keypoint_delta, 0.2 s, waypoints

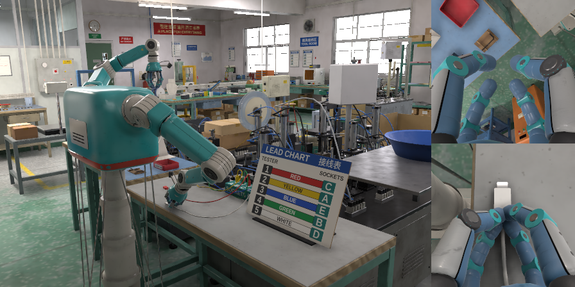R -213 609 1608, -43 71 56, 87 49 4, 0, tips 0 -5 122, 8 0 124, 0 9 122, -10 0 122. L -332 118 2087, 1 100 -1, 63 -1 -78, 24, tips 0 19 123, 19 0 123, 0 -19 123, -19 0 123. Base. Camera 628, 0 21 98, 100 2 0

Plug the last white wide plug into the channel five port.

R500487499505502503497498502t500505497i488500493m500491495r508500496 L500500500497499503503499496t500500500i500500500m500500500r500500500 B500500500
